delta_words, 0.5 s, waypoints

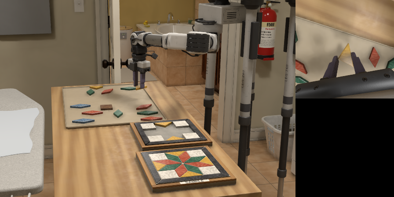R -42 575 2091, -1 100 1, 67 1 -74, 36. Base. Camera 655, 0 29 96, 100 0 0

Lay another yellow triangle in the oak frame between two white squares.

R right 81 up 4 near 181 ccw 25 close 6
